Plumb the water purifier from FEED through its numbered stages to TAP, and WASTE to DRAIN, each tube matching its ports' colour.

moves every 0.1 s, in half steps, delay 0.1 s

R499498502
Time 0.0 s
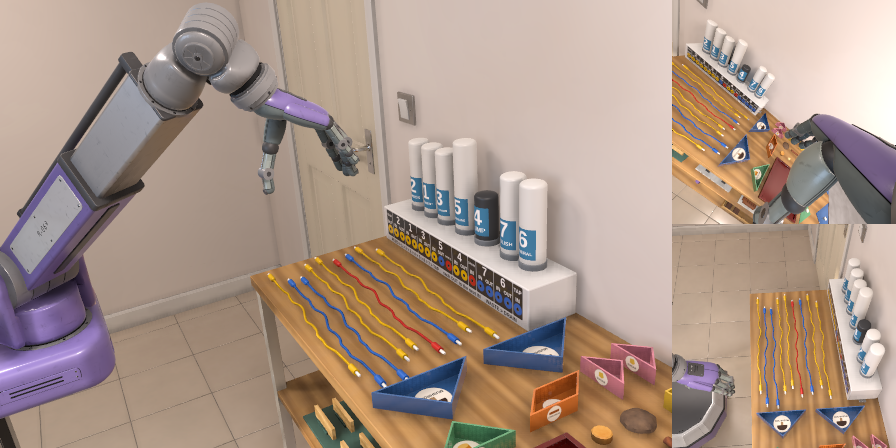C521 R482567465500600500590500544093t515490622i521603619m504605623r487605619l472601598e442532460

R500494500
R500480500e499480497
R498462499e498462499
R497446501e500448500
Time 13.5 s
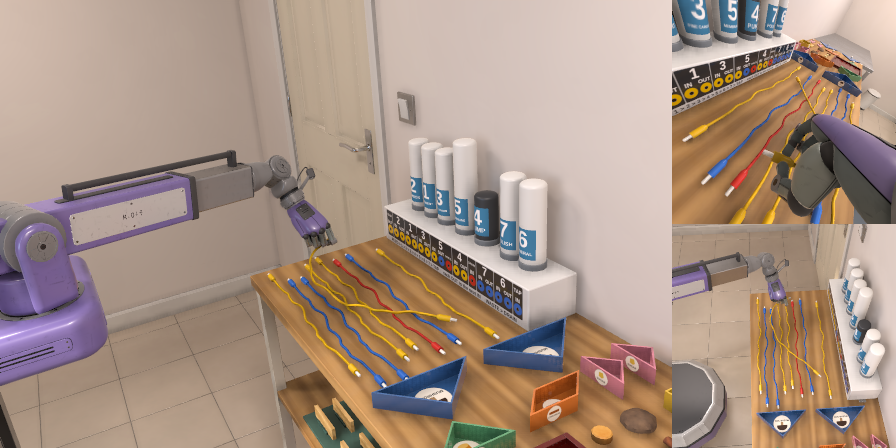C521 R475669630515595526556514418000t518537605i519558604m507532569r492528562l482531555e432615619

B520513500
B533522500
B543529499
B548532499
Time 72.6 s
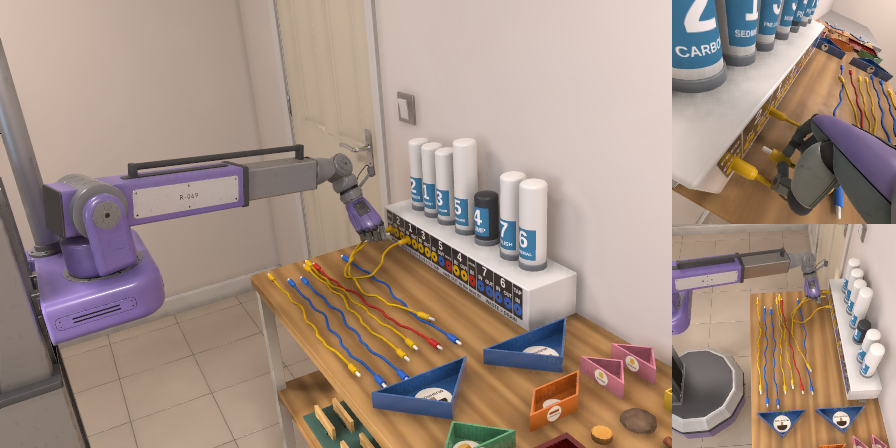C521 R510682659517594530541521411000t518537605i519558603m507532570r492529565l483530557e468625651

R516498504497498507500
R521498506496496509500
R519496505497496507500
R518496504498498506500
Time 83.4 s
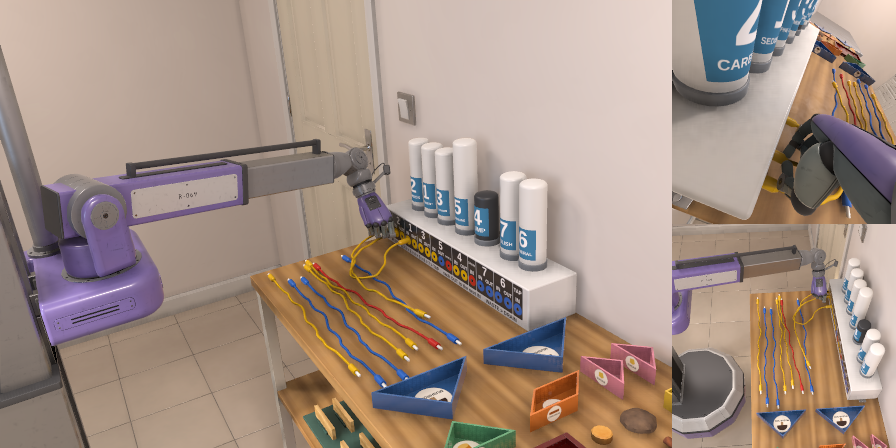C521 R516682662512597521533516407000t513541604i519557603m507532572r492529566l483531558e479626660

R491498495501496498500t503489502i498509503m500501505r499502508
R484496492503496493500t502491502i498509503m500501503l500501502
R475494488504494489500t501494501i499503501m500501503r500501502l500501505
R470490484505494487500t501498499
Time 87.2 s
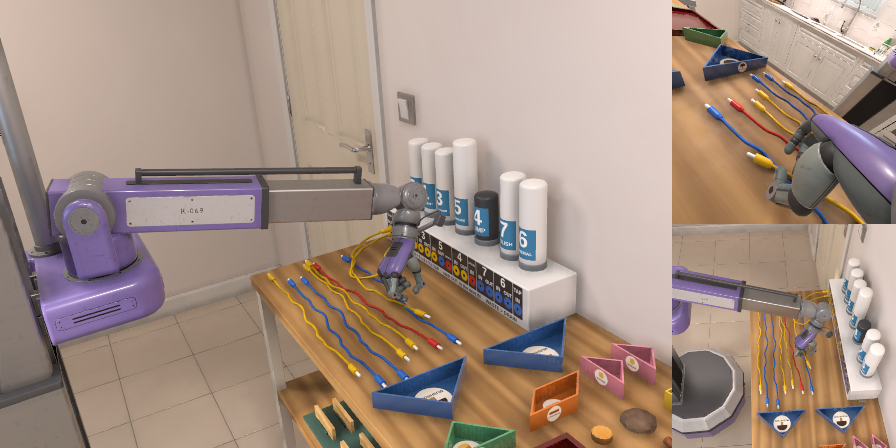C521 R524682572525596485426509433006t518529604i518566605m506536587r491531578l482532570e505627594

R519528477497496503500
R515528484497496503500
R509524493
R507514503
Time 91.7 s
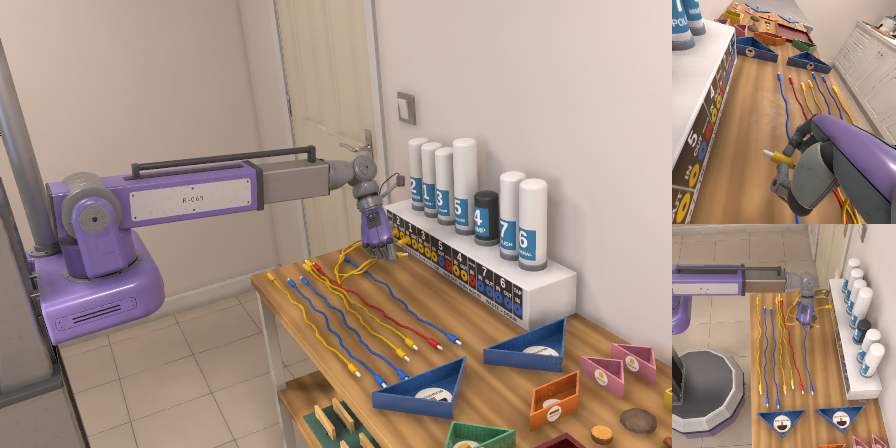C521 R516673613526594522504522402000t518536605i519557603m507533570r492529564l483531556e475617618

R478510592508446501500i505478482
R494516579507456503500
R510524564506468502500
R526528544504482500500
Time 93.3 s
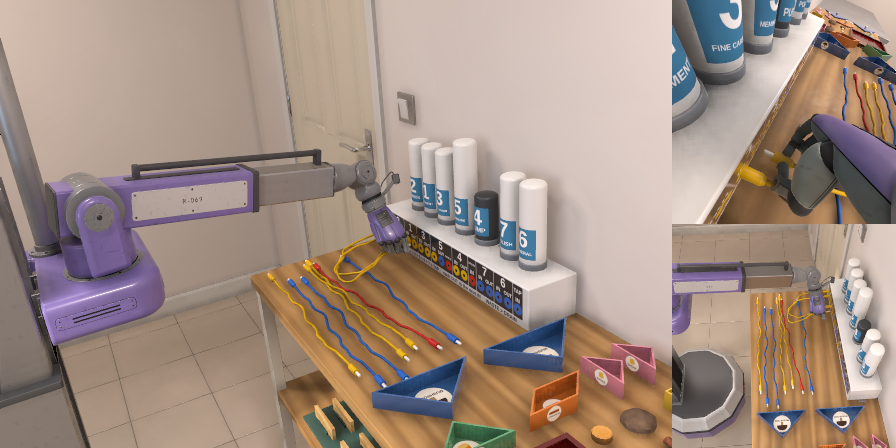C521 R524682639515593535536527411000t518537605i519557603m507533570r492529564l483531556e482624632

R513498505
R509498504
R507498503
R504498501
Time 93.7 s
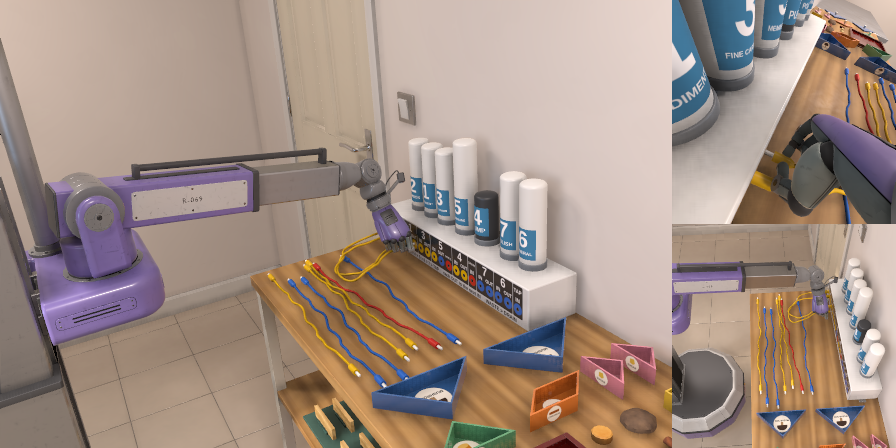C521 R526682640515593534535527410000t517537605i519557603m507533570r492529564l483531556e484624633

R503498499
hold
hold
hold
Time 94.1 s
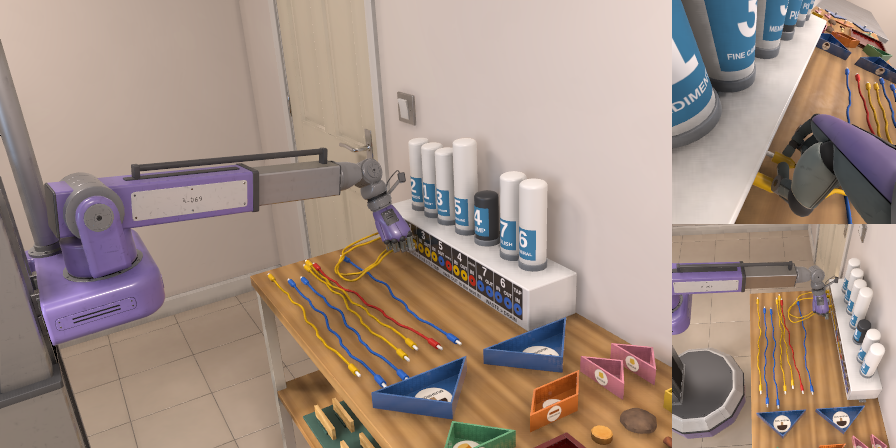C521 R526682640516593534535527410000t517537605i519557603m507533570r492529564l483531556e485624633

R504498501i505479484
R507496503
R511496504501502498500
R511498504501504498500t505523482i504483489
Rt502509495i501494497r500500499
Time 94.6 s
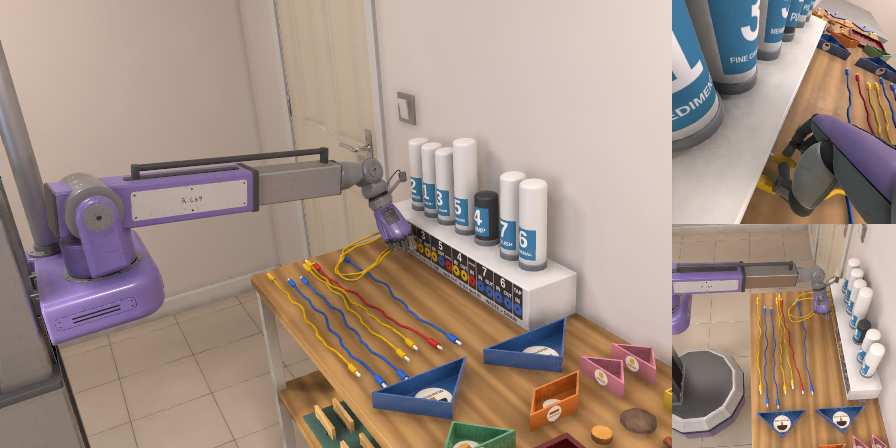C521 R528682641517592534534527410000t516537605i519557603m507533570r492529564l483531556e486624634

Rt501500500i500501500r500500501
Rt501499500r499500500
Rt501498499r500500499
Rt501498500i500499500r500500499
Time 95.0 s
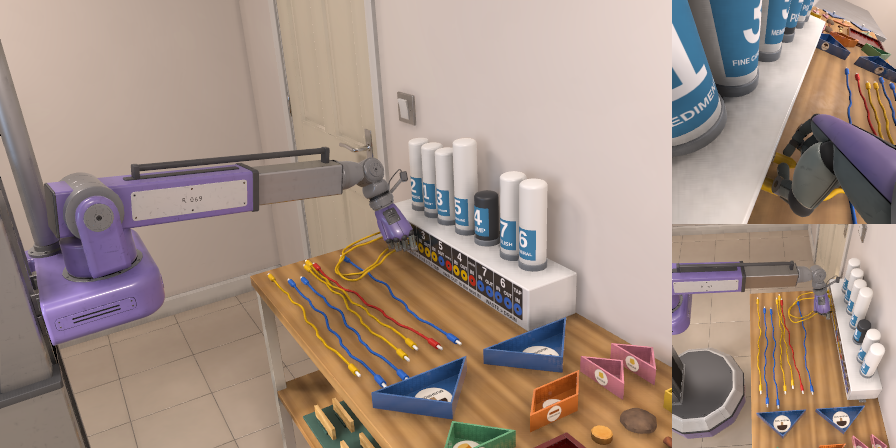C521 R528682641517592534534527410000t516536605i519560604m507533570r492529565l483531557e486624634

R500498500t501496500i500501500
Rt500494501i499505501m500500504r500500503l500500503
Rt500496500i499506501m500501505r499501507l500500505
Rt500498499m499502511r499501506l499501510
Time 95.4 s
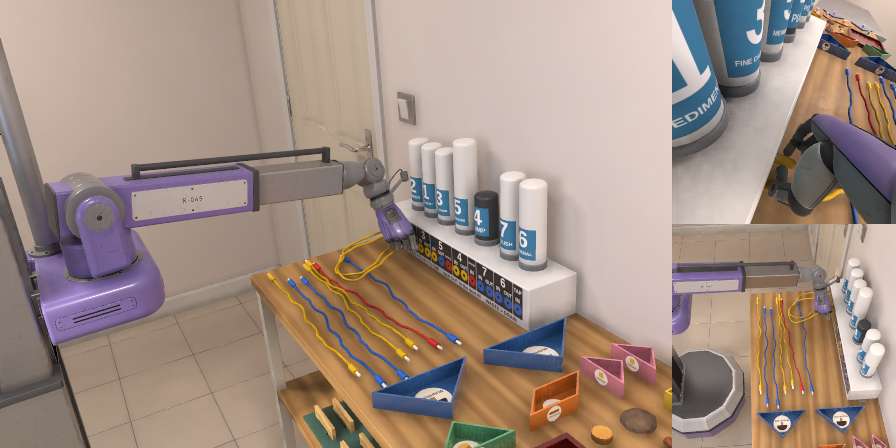C521 R528681641517592534534527410003t517531605i518564605m507533573r492529568l483531559e486624634

R497500497499500502500i500501500m500501506l500500506
R491500495492496503500m500500508r500501503
R484500492483490504500m500501506r500501503l500501502
R480500490478486507500r500501503l500501502
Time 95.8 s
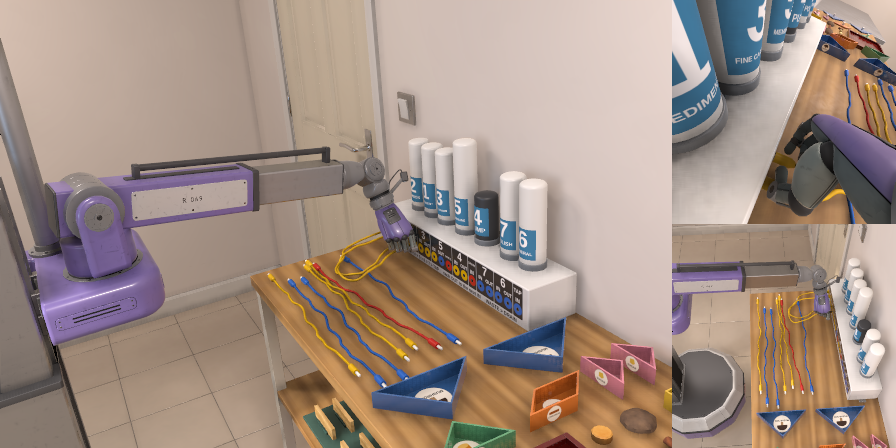C521 R527682640514594530536524410004t518530604i518565605m507534582r492530573l482531565e486624635

R478500490478486507500m500501503r500501503l500501502
R486500492485490505500m500501502r500501503l500501502
Rm500501502r500500503l500501505
hold
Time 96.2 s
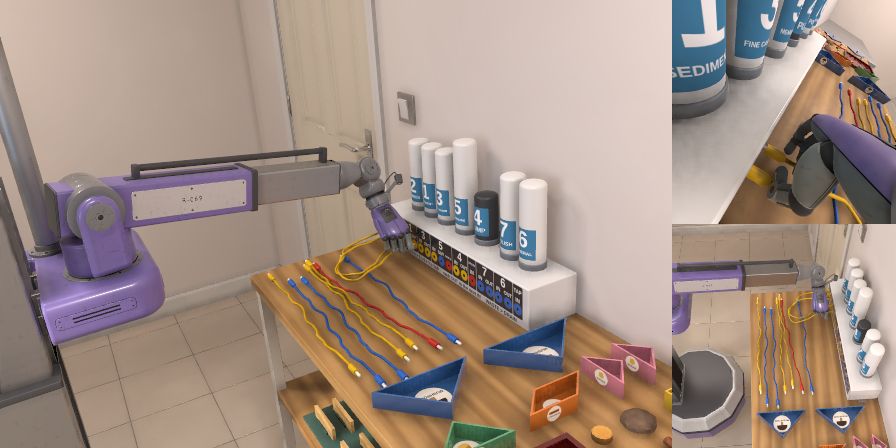C521 R524682639509597521541516410005t517530604i518565605m507535585r492531577l482532568e484625638

Rt500502500i500498500m500501501l500500503
Rt500505500i500495499
hold
Ri501495499
Rt500502500i501495499
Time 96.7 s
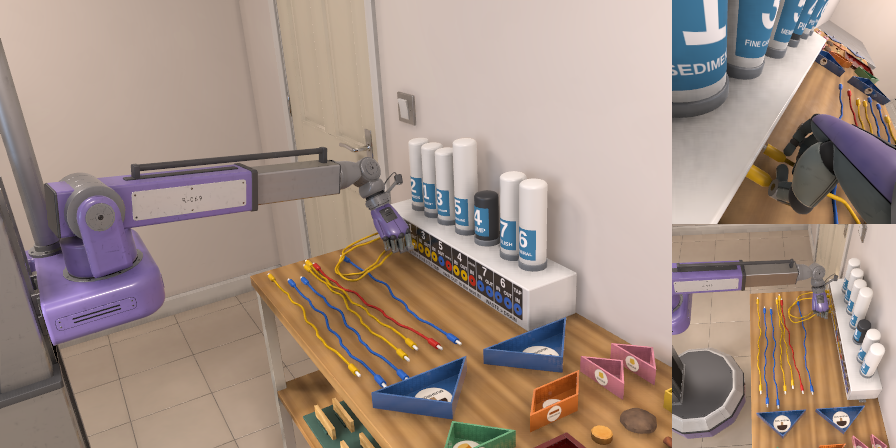C521 R524682639509597521541516410000t517534604i518562604m507536586r492531579l482532570e484625638

Ri500498500
Rt500502500i500501500
Rt500503500
Rt500504500
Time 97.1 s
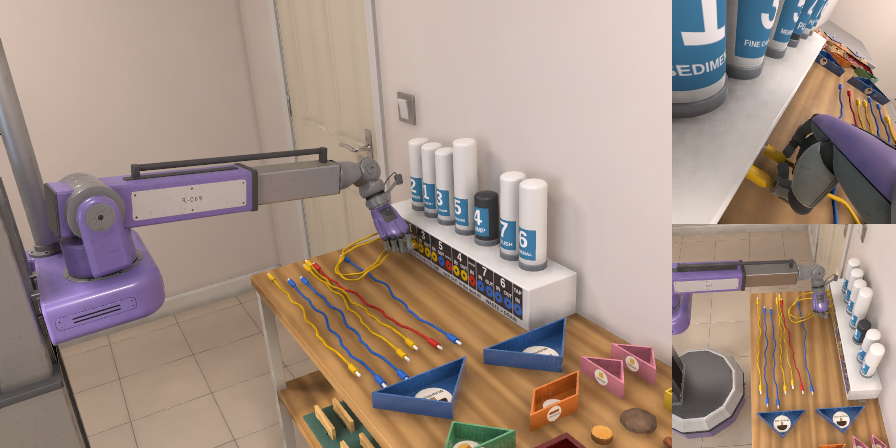C521 R524682639509597521541516410000t517537604i519560604m507536586r492531579l482532570e484625638

hold
Rt500503500
Rt501502497i501495497r500500498
Rt502509493i502488493m500499496r500499496l501499497
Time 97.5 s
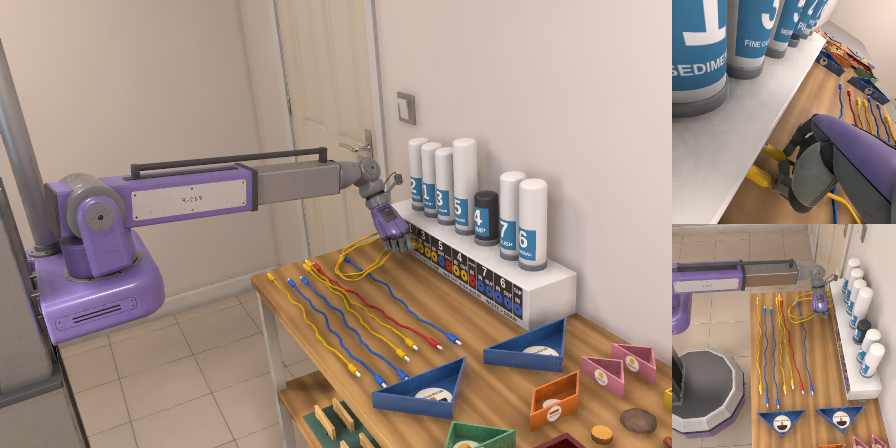C521 R524682639509597521541516410000t517539605i519561604m507536587r492531579l482532570e484625638

Rt502511491i502487492m500498496l502499496
R501498498t502512492i503488493m500498496r500499496
R507498503500502500500t503516489i503487491m500498496r500499496l502499496
R514498508500504500500t503518487i502485490m500498496r500499496l501499496
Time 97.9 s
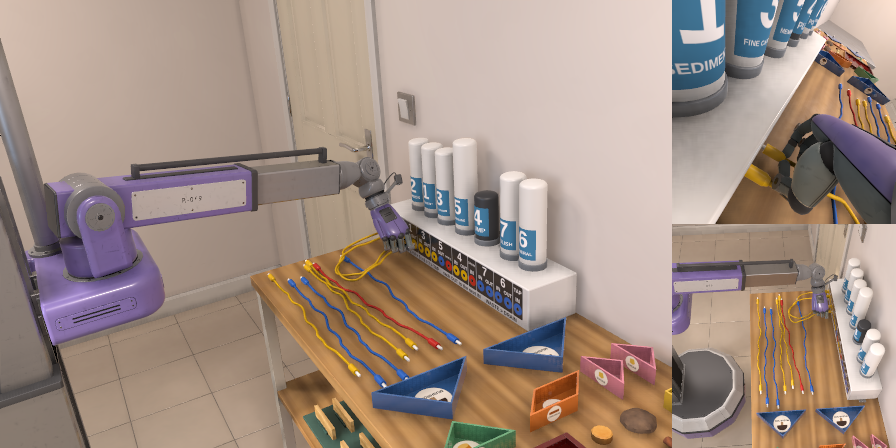C521 R524682639509597521541516410000t517539604i519557602m507534582r492530575l483531567e484625638

R517498511500508500500t504521484i504483488m500499496r500499496l501499496
R520500514501510498500t506523481i505481485m500499496r500499496l501499496
R521502517501512498500t507525478i506479482m500499496r500499496l501500497
R518502515500512500500t507526477i506478481m500499496r500499496l501500497
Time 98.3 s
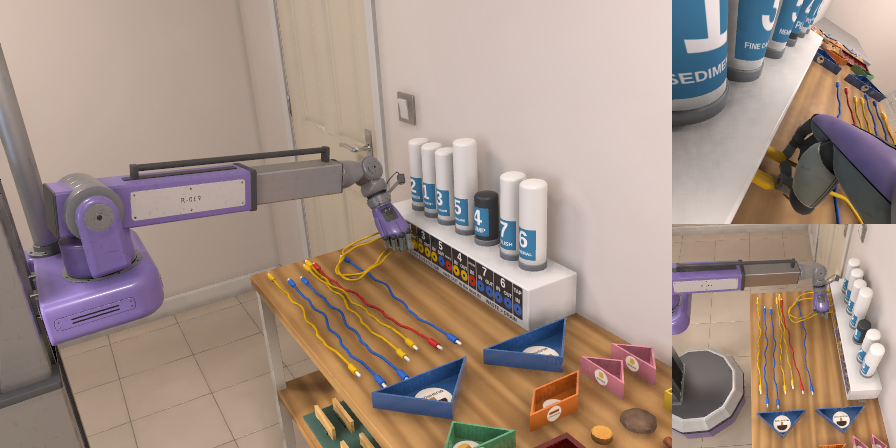C521 R526682640511597521536516408000t515540604i519557602m507533577r492529571l484530561e487626640

R517502513m500499496r500499496
R517504511m500500496r500499496l500501498
R517504513
R515502512
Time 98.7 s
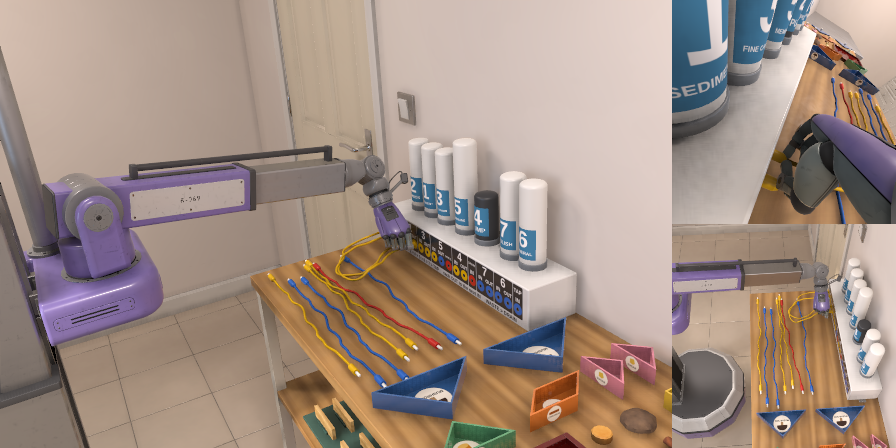C521 R526682640512597520531516406000t514541604i519557603m507532573r492528567l484530558e488626641

Ri506477480m500500497r500501497l500500499
R515502510t508524477m500500498r500500498
R509500505500492500500t507518486i504483487m500501502r500501502l500500502
R503498499500486500500t505504495i501496497m500501507r500500505l500501509
R499498497t504491500i499506502m499503514r499502508l500500510
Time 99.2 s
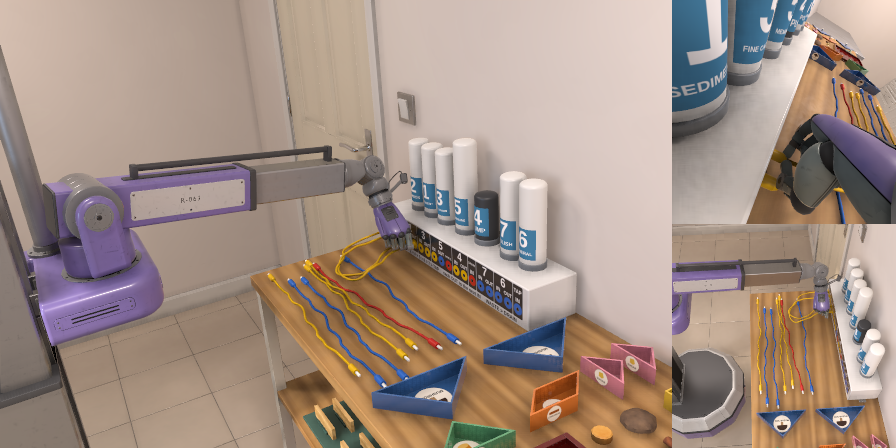C521 R526682640512597521534516407000t514541604i519557603m507533573r492528568l483531559e487625640

R497498497t503489501i499508502r499502507l499501510
R489498494501496496500t502489502i498509503r499501504
R480496490504494491500t501491502i499505502m500501503r500501503l500502505
R471492487505494487500t501493500i500501500m500501503r500501503l500501502
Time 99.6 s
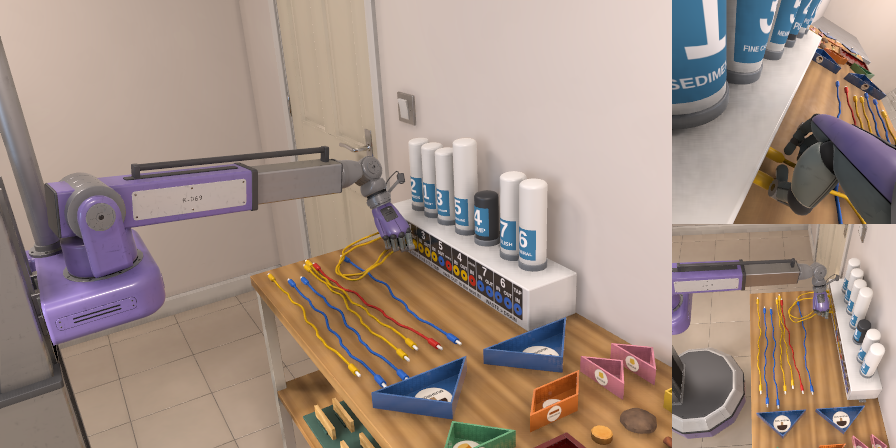C521 R524682639513597522538516409006t518530605i518566605m506535584r492530576l482531568e483625638

R470488484505496487500t500499499i500499500l500501502
R479490488505496491500t500503499
R489494494
R499496497501500498500
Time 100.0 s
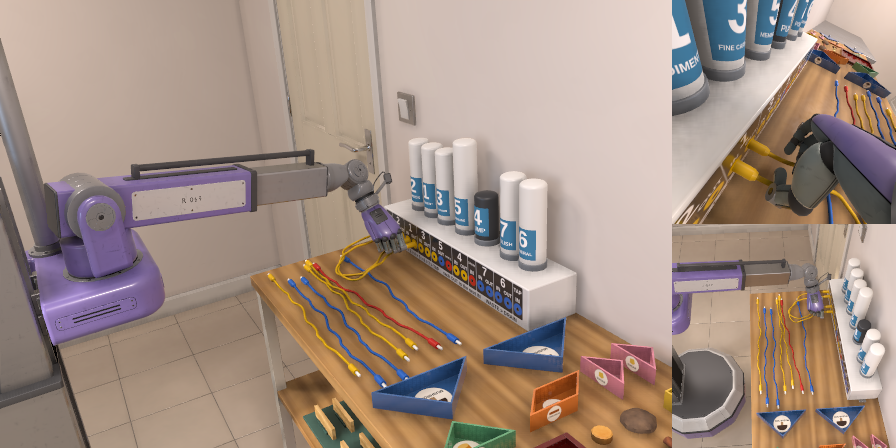C521 R520680637518595526542516410006t518530604i518565605m506536587r492531578l482532570e476625634

hold
hold
hold
R493492495t500499500i500501500
R488486491
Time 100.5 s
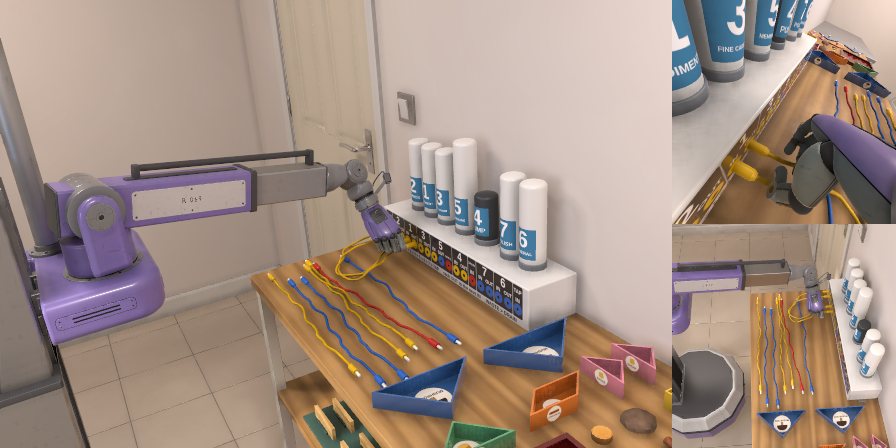C521 R520680637519595525541515410005t518530604i518565605m506536587r492531578l482532570e475625634

R480476480500504500500
R477472466500510500500
R476472444500522500500
R480476422500534500500
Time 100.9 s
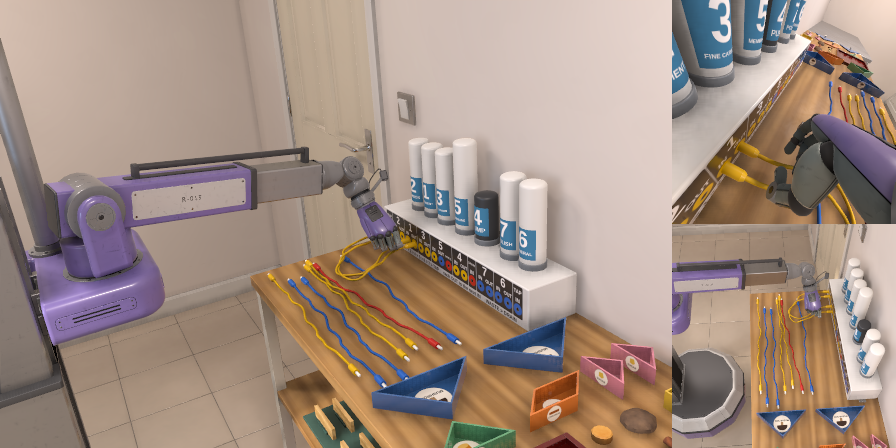C521 R517676633520595524537515409006t518529604i518566605m506536587r492531578l482532570e472621630

R488486401498546499500
R495494389498556499500
R500498382497560501500
R500498380497562501500
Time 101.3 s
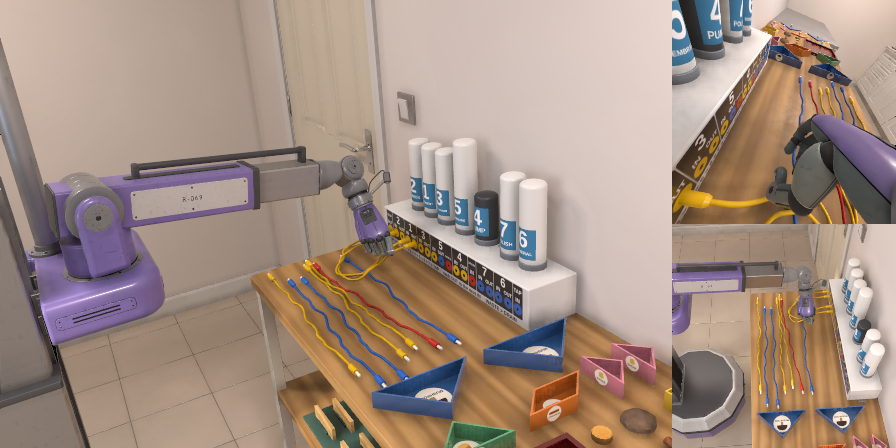C521 R515674614527595517508515401007t518529604i518566605m506536587r492531578l482532570e475619619

R501498379497562501500
R501500379497562501500
R501500379497562501500
R501500379497562503500
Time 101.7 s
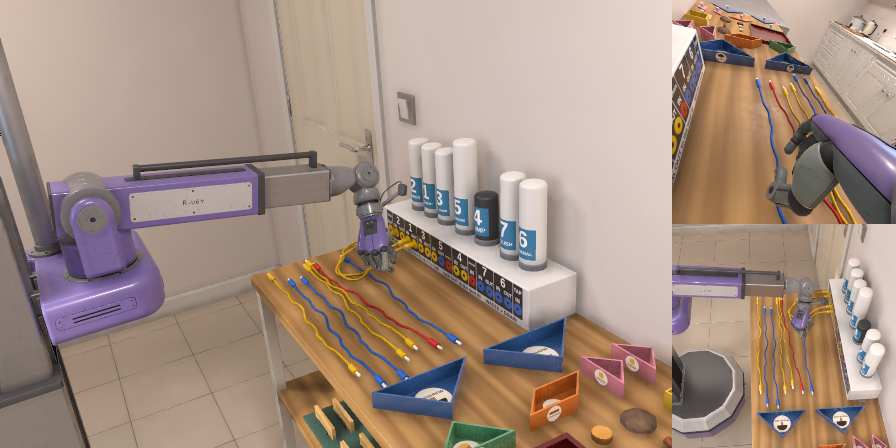C521 R515674591530595504469514406007t518529604i518566605m506536587r492531578l482532570e484619605

R501500379497562503500
R503504379497560503500
R502510381497560501500
R501518383497560501500
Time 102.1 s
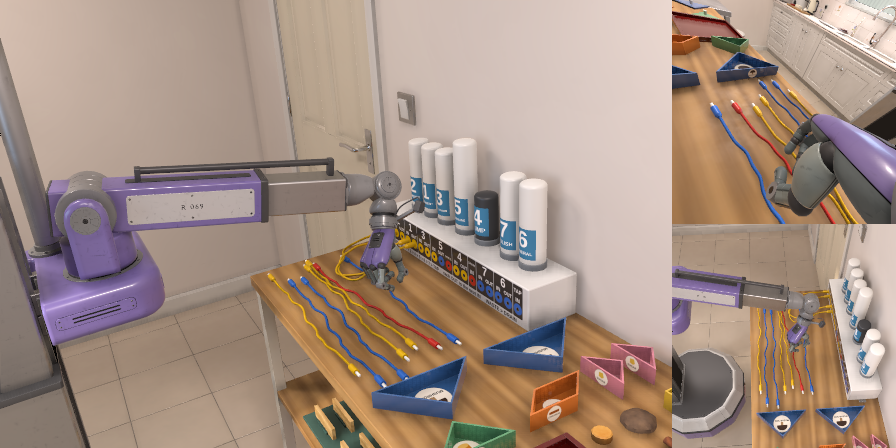C521 R515674568528596491434512426007t518529604i518566605m506536587r492531578l482532570e494621587

R502524394497554501500
R500526408497546501500
R499522434497532501500
R499514457499522502500
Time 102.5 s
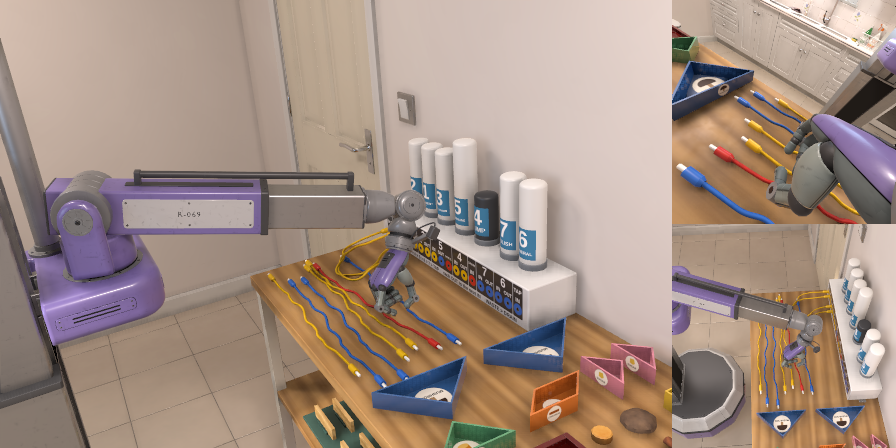C521 R516679549523596481413511452007t518529604i518566605m506536587r492531578l482532570e503625570

R499506480
hold
hold
hold
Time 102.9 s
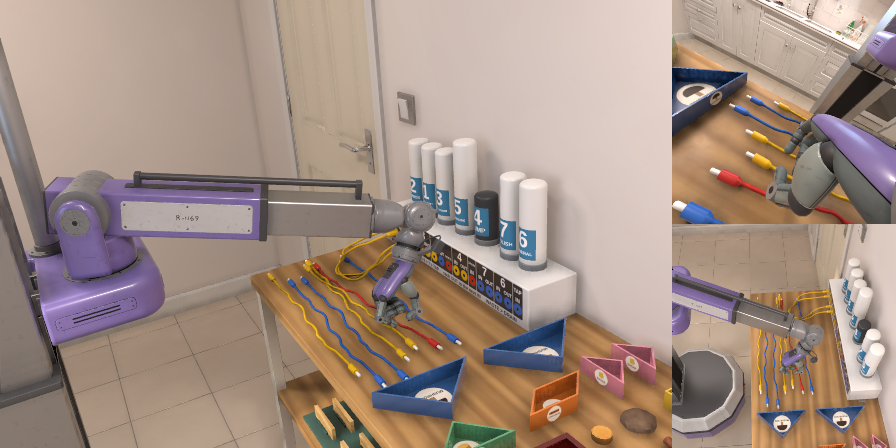C521 R515681545521596480410510458007t518529604i518566605m506536587r492531578l482532570e504626568

hold
hold
hold
R500500500
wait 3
R500502496
R504510491
R507520481
R511528476
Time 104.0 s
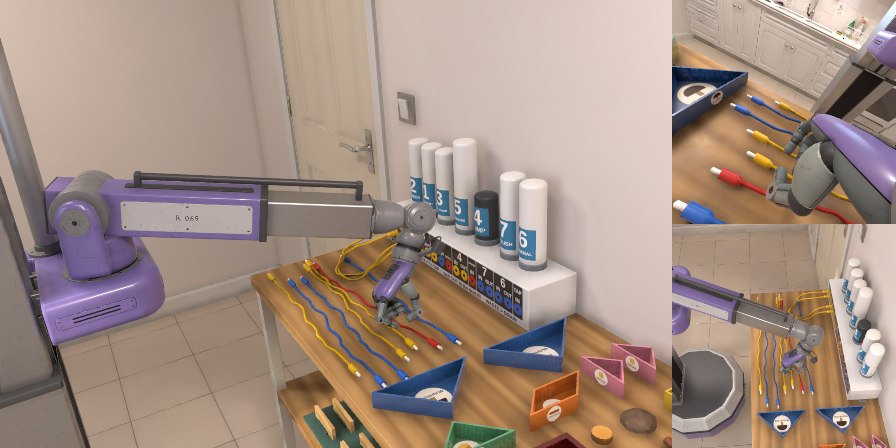C521 R516682544521596480410510458007t518529604i518566605m506536587r492531578l482532570e505628566

R508530479500502500500
R506528485
R503524493
R501520496
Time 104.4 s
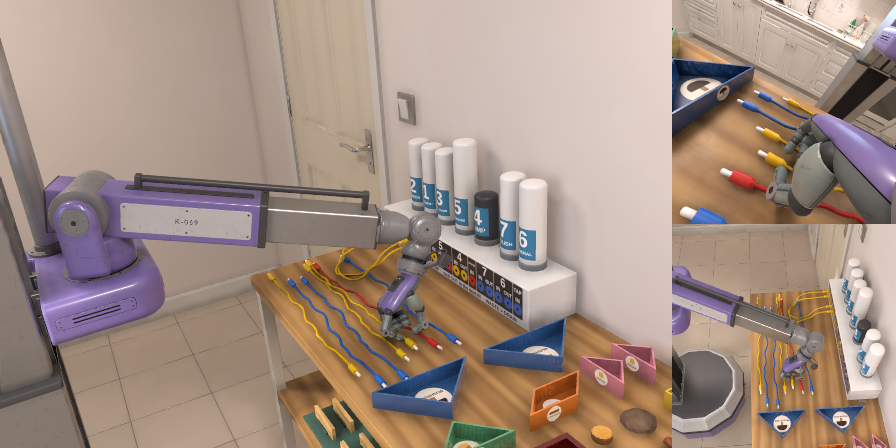C521 R518688540520596479410510459007t518529604i518566605m506536587r492531578l482532570e507633564

R498514499
R498508499
R498504499
Rt500502500i500499501
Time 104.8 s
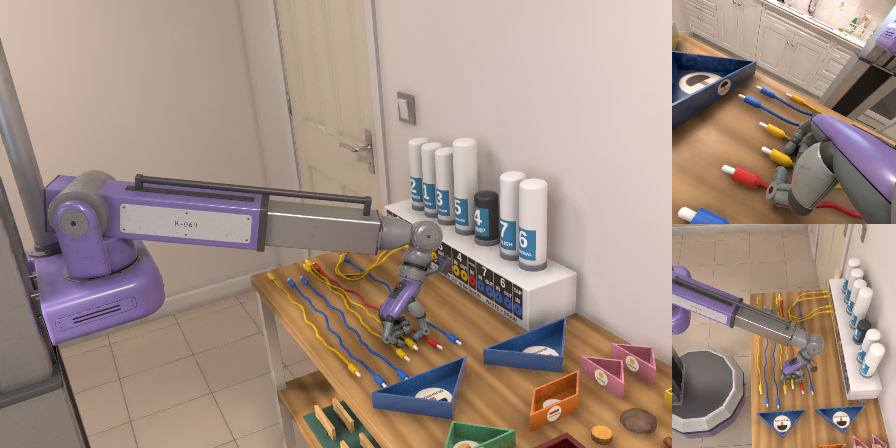C521 R518690540520596479410510459006t518529604i518565605m506536587r492531578l482532570e507634564

Rt499505500i500496500
hold
Rt499504500i500496500
Ri501496500
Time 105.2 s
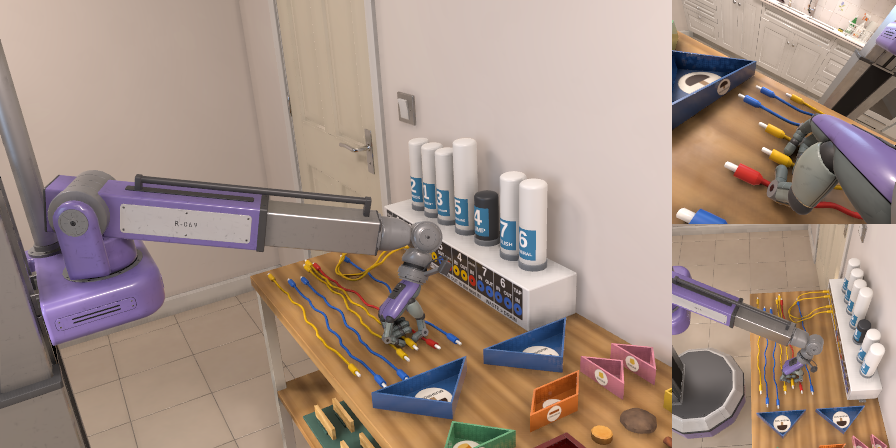C521 R518691540520596479410510459001t518533605i518562604m506536587r492531578l482532570e507635564

Rt500503499i501496499
Rt500500499i500499500
Rt501511494i502490494m500500498r500500498l501500499
Rt502521487i504481486m500498496r500499496l501499496
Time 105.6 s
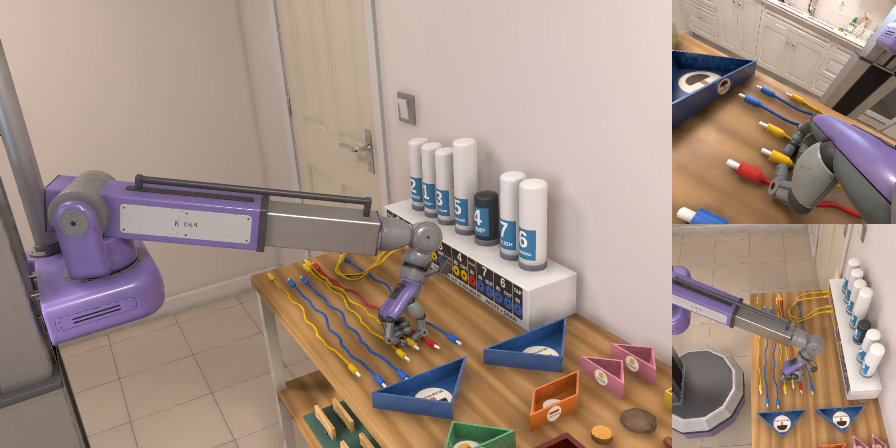C521 R518691540521596479410511459000t518533604i519559604m506536587r492531578l482532570e507635564

Rt504528480i506476479m500498496l502499496
Rm500498496r500499496l502499496
Rt503528479m500498496r500499496l502500496
Rt504529478m500498496r500499496l501499496
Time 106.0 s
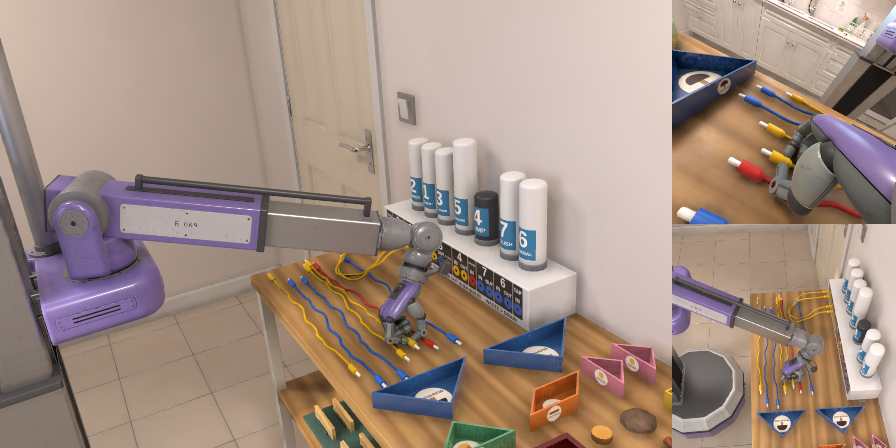C521 R518691540521596479410511459000t518535605i520555602m506534583r492530575l483531566e507635564

Ri506478481m500499496r500499496l501499496
Rt504528477m500499496r500499496l500499496
Rm500499496r500499496
Rt504528476i506477479m500499496r500499496l500500498
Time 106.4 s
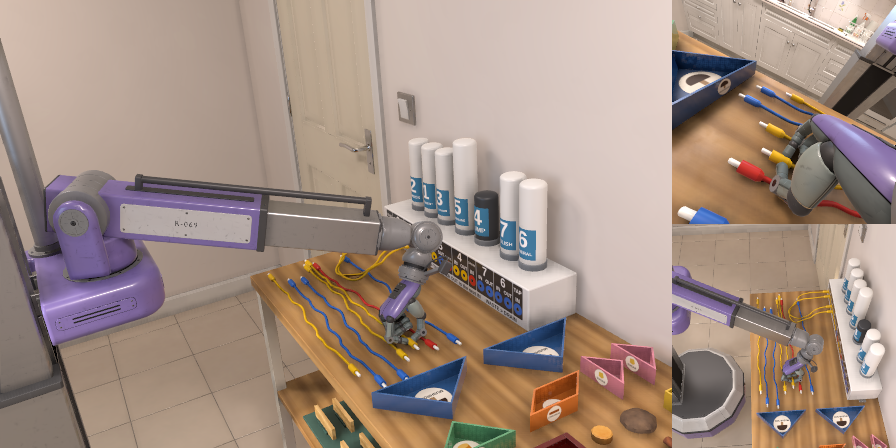C521 R518690540521596479410511459000t518536605i519556603m506532577r492529570l484530560e507635564

R498500499m500499496r500499496l500501498
R498494499
R498484499m500500497r500500497
R498470499
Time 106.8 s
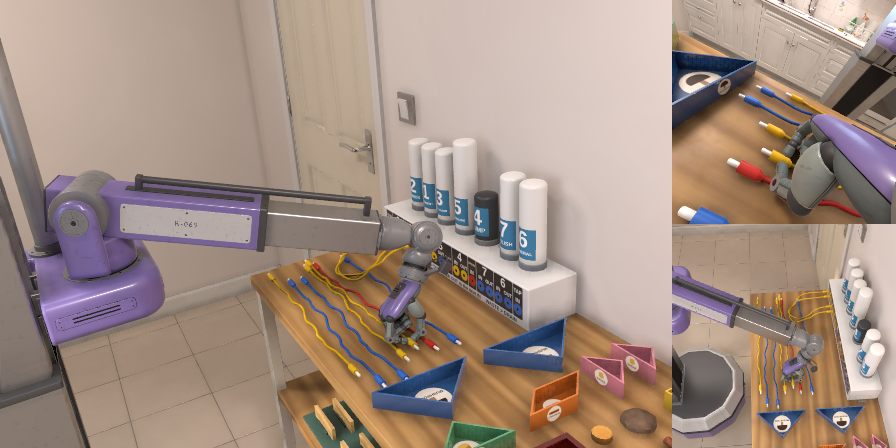C521 R518690540520596479410510459000t518536605i519556603m507531573r492528566l483531557e507634564

R498452499498498499500
R498434499496498499500m500501498r500501498
R496410500491494495500
R494392500485492490500
